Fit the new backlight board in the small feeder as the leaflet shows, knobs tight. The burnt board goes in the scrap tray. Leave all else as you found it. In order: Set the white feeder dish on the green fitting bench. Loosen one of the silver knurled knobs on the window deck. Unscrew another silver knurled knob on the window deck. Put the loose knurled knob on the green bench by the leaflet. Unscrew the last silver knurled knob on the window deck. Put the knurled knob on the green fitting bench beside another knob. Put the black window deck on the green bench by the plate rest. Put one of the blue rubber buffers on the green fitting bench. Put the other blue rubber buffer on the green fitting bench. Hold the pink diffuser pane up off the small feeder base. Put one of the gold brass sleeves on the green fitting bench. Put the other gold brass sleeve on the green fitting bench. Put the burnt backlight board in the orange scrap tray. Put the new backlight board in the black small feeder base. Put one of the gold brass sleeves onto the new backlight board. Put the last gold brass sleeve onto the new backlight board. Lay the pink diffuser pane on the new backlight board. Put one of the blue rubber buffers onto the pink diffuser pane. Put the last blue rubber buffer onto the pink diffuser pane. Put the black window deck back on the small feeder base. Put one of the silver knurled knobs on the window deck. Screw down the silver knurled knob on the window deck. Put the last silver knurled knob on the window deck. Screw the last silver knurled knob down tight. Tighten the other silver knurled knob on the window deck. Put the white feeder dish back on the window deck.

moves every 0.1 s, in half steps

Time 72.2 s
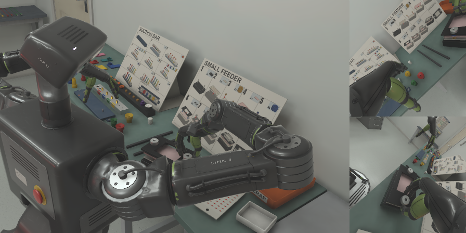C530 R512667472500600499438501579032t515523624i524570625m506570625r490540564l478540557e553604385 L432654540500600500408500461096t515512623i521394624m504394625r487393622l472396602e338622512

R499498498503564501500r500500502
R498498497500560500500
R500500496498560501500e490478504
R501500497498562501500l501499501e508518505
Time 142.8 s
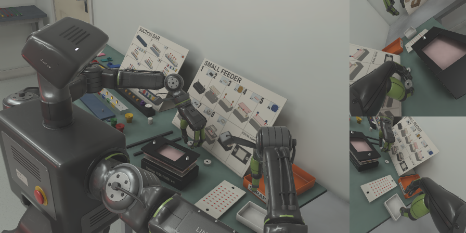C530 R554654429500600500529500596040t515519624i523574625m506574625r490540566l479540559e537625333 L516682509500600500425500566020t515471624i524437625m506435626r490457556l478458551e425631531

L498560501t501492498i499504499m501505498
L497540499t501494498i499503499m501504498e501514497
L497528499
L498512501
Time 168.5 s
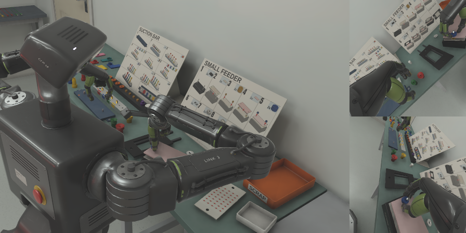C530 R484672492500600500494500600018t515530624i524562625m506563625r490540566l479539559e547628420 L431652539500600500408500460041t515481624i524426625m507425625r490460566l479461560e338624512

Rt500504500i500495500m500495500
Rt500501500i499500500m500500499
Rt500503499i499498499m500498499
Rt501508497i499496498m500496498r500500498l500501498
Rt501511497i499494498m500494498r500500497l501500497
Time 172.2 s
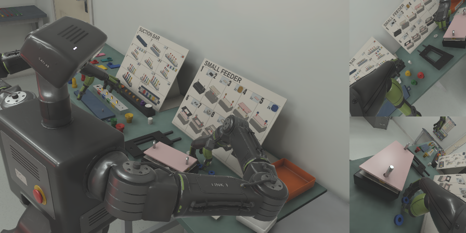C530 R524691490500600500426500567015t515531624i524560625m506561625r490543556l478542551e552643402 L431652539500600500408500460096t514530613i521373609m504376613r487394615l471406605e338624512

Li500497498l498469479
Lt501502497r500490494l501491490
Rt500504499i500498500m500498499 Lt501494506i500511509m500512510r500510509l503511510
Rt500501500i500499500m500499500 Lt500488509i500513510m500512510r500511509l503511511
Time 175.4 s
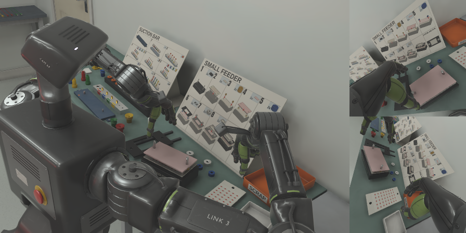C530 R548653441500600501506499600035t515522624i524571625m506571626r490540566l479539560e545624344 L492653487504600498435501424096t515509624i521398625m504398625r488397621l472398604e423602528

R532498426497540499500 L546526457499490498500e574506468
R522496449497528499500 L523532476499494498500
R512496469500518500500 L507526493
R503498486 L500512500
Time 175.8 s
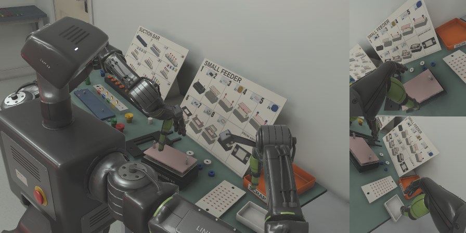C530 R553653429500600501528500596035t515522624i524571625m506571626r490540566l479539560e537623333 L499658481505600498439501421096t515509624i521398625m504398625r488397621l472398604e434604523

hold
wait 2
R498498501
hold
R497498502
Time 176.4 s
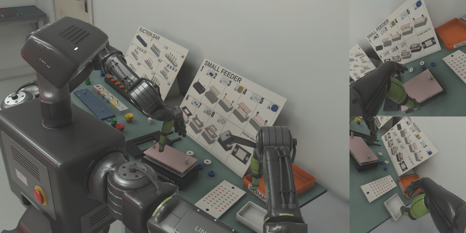C530 R554653428499600501530499595035t515522624i524571625m506571626r490540566l479539560e537623332 L499659481505600498439501421096t515509624i521398625m504398625r488397621l472398604e434604523

hold
R497498502
hold
hold
L496510500
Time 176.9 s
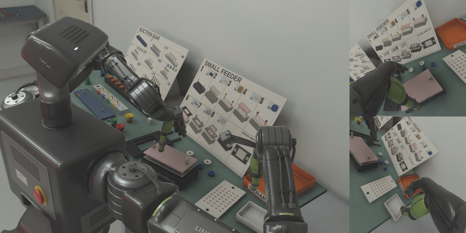C530 R554653429500600501530499596035t515522624i524571625m506571626r490540566l479539560e537623332 L499659481505600498439501421096t515509624i521398625m504398625r488397621l472398604e434604523

L494522501500498500500
L494538501
L497548502
L498548501
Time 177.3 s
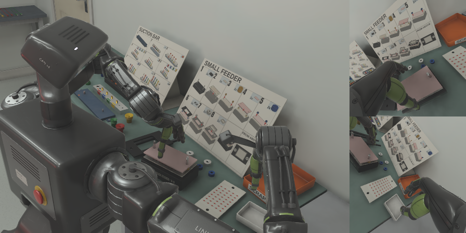C530 R554653429500600501530499596035t515522624i524571625m506571626r490540566l479539560e537623332 L498667482505600498440501420096t515509624i521398625m504398625r488397621l472398604e435609524

L497540499
L497530499
L497522499
L497512499
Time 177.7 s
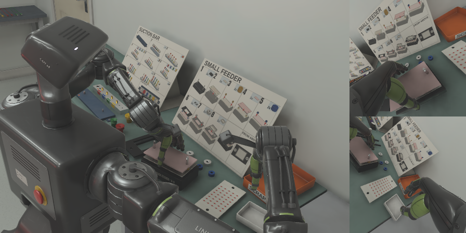C530 R554653429500600501530499596035t515522624i524571625m506571626r490540566l479539560e537623332 L498675481505600498440501420096t515509624i521398625m504398625r488397621l472398604e436614524

hold
hold
hold
Lt500493501i500505500m500505500r500505500l500501500
hold
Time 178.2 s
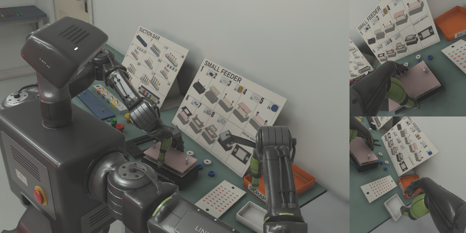C530 R554653429500600501530499596035t515522624i524571625m506571626r490540566l479539560e537623332 L498675481505600498440501420089t515505625i521402626m504401625r488400621l472399604e436614524

Lt500494500i500504499m500505500r500505500l500499500
Lt500497500i500504500m500505500r500505500l500498499
Lt500497500i500505500m500505500r500505500
Lt500495500i500501500m500501500r500505500
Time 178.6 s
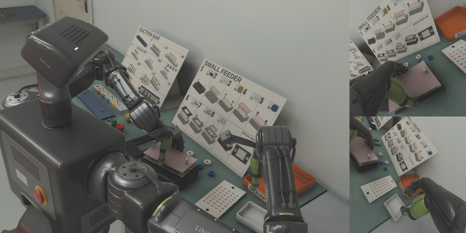C530 R554653429499600501530499596035t515522624i524571625m506571626r490540566l479539560e537623332 L498675482505600498440501420082t515501624i521405625m504404625r488404621l472397603e436614524

Lt500496500i500502500r500501500l500508504
Lt500491501i500505501m500502500r500501500l500511505
Lt500488501i500508501m500504500r500502500
hold
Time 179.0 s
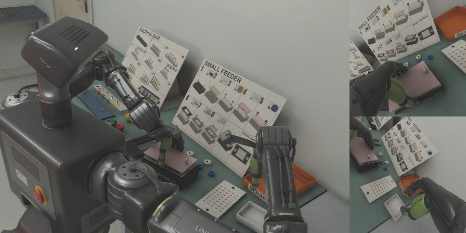C530 R554653429500600501530499596035t515522624i524571625m506571626r490540566l479539560e537623332 L498675482505600498440501420080t515500625i521405625m504404625r488405621l472408608e436614524

Lt500488501i500508501m500505500l501502501
Lr500503501
hold
L497494499e502490496
L497492499
L496490498r500501500
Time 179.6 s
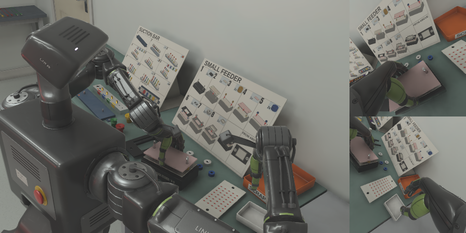C530 R554653429499600501530499596035t515522624i524571625m506571626r490540566l479539560e537623332 L498675482505600498440501420080t515500625i521405625m504405625r487405622l473409608e436613524

L496490498
hold
L497496499
hold
hold
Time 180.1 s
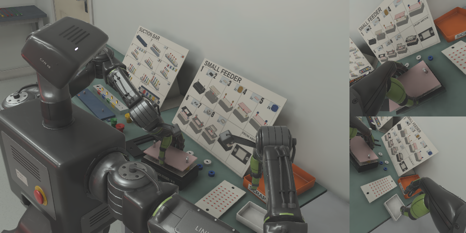C530 R554653429500600501530499596035t515522624i524571625m506571626r490540566l479539560e537623332 L498674481505600498440501420080t515499625i521405625m504405625r487404622l473409608e436612524

L497486499
L496478500
L496482500
hold
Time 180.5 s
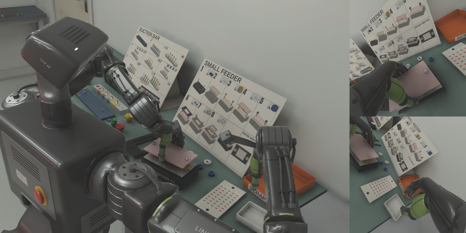C530 R554653429500600501530499595035t515522624i524571625m506571626r490540566l479539560e537623332 L498671482505600498440501420080t515499625i521405625m504405625r487404622l473409608e436611524

hold
L498488501502502499500
L498480501
L498474501
L498474501
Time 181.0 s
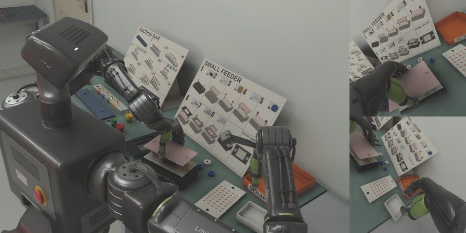C530 R554653429500600501530499596035t515522624i524571625m506571626r490540566l479539560e537623332 L498668482505600498439502421080t515499625i521405625m504405625r487404622l473409608e435609524

L498474501
L497476499
L497484499
hold
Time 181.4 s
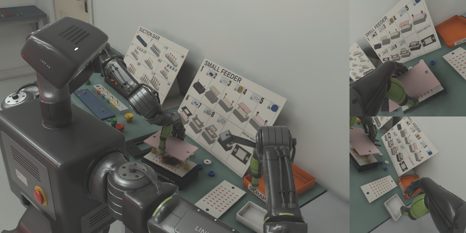C530 R554653429500600501530499596035t515522624i524571625m506571626r490540566l479539560e537623332 L498664482505600498439502421080t515499625i521405625m504405625r487404622l473409608e434607524

hold
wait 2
Rt501503500i500498500m500498500 L497486502500504500500
R495496503t501507499i500496499m500496499r500500498l500500498 L492474510500510500500
R486496511499498498500t500502500i500498500m500498500r500500499l500500499 L480470529500532500500
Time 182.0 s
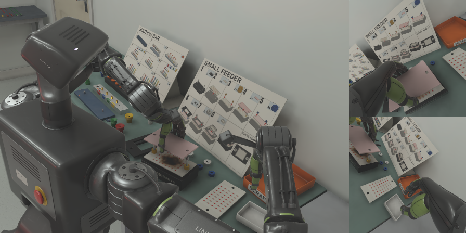C530 R554653429499600501530499595030t515525624i524569625m506569625r490540566l479539559e537623333 L498661483505600498436502423080t515499625i521405625m504405625r487404622l473409608e432606525

R474498523499494498500t500499500m500501500r499500500l500500501 L468474548500558500500e388504548
R459498540500492500500i500501500r500500501l500500501 L461484562498572501500e359516549
R449498550500490500500i500501500m500501500r500500501 L458492566498578501500e355520535
R444498554500488500500 L459498563500576500500e373526519
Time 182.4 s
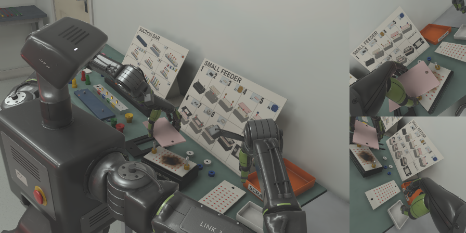C530 R546653436500600500524500597031t515524624i524569625m506570625r490540566l479539560e542623339 L491658494503600496408501462080t515500625i521405625m504405625r487404622l473409608e405609534

R444498554500486500500 L463498558500570500500e396528510
R444498554500486500500 L467498553500566500500
R444498554500488500500 L468498555499566498500
R442498555500488500500 L468498555500566500500
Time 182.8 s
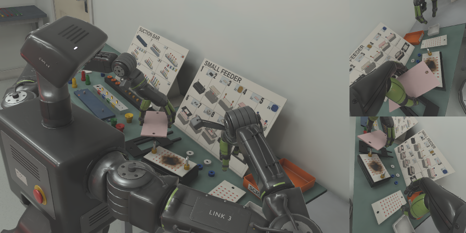C530 R536653447500600500516500599031t515524624i524570625m506570625r490540566l479539560e549623353 L485658505501600495400501505080t515499625i521405625m504405625r487404622l473409608e387615536

R442498555500486500500e525494574 L466498556500566500500e485548502
R436498561500484500500e523488587 L462504561501574502500e504568507
R428498570500484500500 L457516567500582500500e521560504
R426508571500484500500 L463540558500574500500
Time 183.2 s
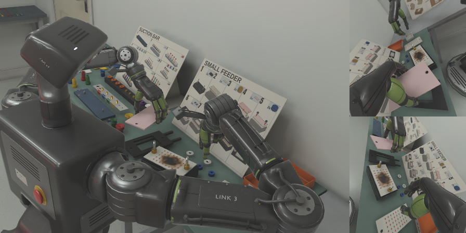C530 R523653460500600500505500600031t515524624i524570625m506570625r490540566l479539560e555622372 L477659518498600495416501554080t515499625i521405625m504405625r487404622l473409608e386626536

R432520565502484499500 L472570543500558500500
R452528544503488501500 L482584525501538502500
R475532520 L488584512501520502500
R491524505 L495566503
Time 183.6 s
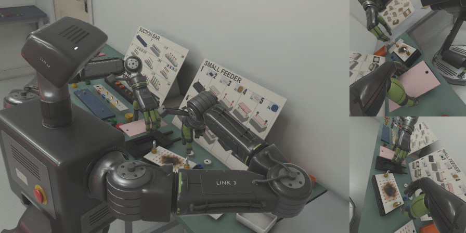C530 R511658472500600500495500600031t515524624i524570625m506570625r490540566l479539560e556624386 L472674527497600494442502581080t515500625i521405625m504405625r487404622l473409608e390635536

R497510499 L499546498
R499502498500500500500 L501524497502502499500e502504499
L499508498
L500498500
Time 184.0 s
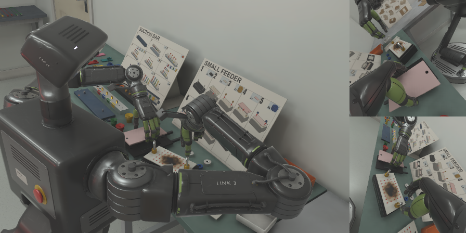C530 R510661473500600500495500600031t515524624i524570625m506570625r490540566l479539560e556625387 L471683527497600495444502583080t515499625i521405625m504405625r487404622l473409608e390637535

hold
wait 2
R500496496
L501498497
hold
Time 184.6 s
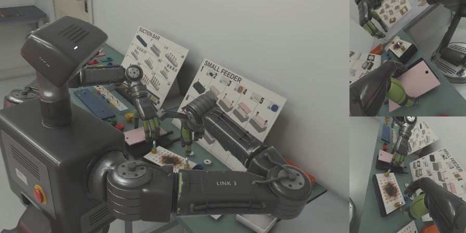C530 R510661472500600500495500600031t515524624i524570625m506570625r490540566l479539560e556625386 L471683527497600495444502583080t515499625i521405625m504405625r487404622l473409608e390637535

R501498497
hold
hold
R502510496
R504522495500498500500
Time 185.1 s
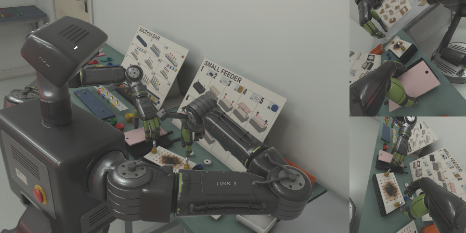C530 R511661472500600500495500600031t515524624i524570625m506570625r490540566l479539560e556625386 L472683527497600495444502583080t515499625i521405625m504405625r487404622l473409608e390637535

R504538495
R502548499 Li499507500r501502500
R499550498
R499542498
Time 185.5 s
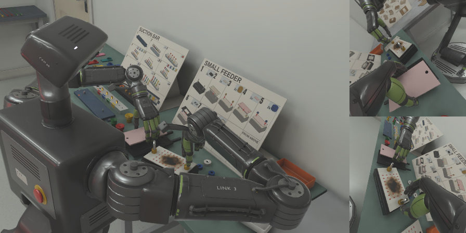C530 R511671472500600500494500600031t515524624i524570625m506570625r490540566l479539560e555631384 L472683527496600495444502583080t515500625i521405625m504405625r488405621l473409608e390637535

R499532498
R499524498
R499512498
hold
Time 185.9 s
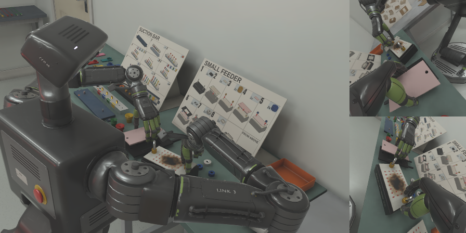C530 R511677472500600500494500600031t515524624i524570625m506570625r490540566l479539560e555634384 L472683527497600495444502583080t515500625i521405625m504405625r488405621l473409608e390637535

hold
Rt500504500i500495500m500495500
hold
Rt500504500i500495500m500495500
Rt500503500i500495500m500495500
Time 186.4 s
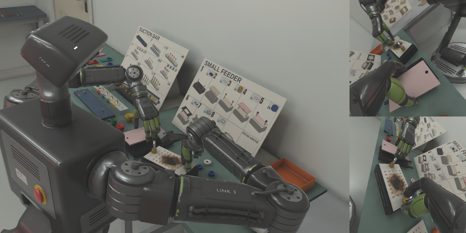C530 R511677472500600500494500600023t515528624i524565625m506565625r490540566l479539560e555634384 L472683527496600495444502583080t515500625i521405625m504405625r488405621l473409608e390637535

Rt500503500i500495500m500495500
Rt500503500i500495500m500495500
Rt500504500i500495500m500494500
Ri500495500m500494500
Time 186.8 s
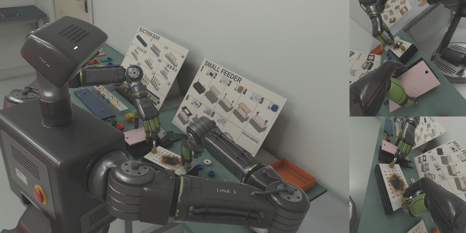C530 R511677472500600500494500600014t515531624i524559626m506559626r490540566l479539560e555634384 L472683527496600495444502583080t515500625i521405625m504405625r488405621l473409608e390637535

Rt500501500i500498499m500499499
Rt500504499i499498499m500498498r500500499
Rt500508497i499496498m499496497r500500497l500500498
Rt501511496i499495498m499494497l501500497
